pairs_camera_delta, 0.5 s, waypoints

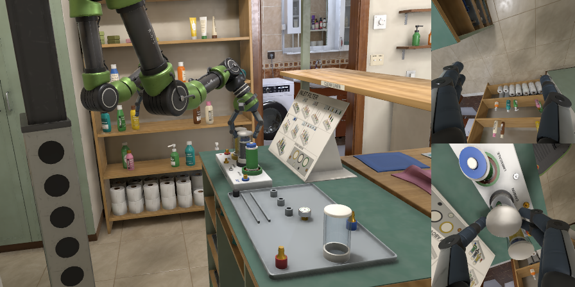R 108 -35 1392, 0 96 28, -98 -5 19, 52, tips 0 -35 146, 12 34 147, -12 34 147. L -283 -141 1705, 15 90 41, -97 7 21, 126, tips 0 75 145, 12 -74 147, -12 -74 147. Base. Camera 1345, -5 -96 -26

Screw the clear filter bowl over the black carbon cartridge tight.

R: position x=+2 y=+0 z=+0 rotation rx=+1.3 ry=+34.7 rz=+8.7 grip=-15 thumb thumb_x=+0 thumb_y=+9 thumb_z=-2 index index_x=+0 index_y=-8 index_z=-1 middle middle_x=+0 middle_y=-8 middle_z=-1 | L: position x=+0 y=+0 z=+0 rotation rx=+0.4 ry=-0.2 rz=-0.2 | base forward=+0 left=+0 turn_left=+0.0
